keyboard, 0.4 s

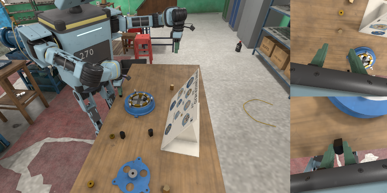R -226 704 963, 0 100 0, -7 0 -100, 21. L 182 427 1027, -1 100 0, -29 0 -96, 50. Base. Camera 745, -4 62 79, 100 6 0

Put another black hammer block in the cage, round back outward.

R> r30 x21
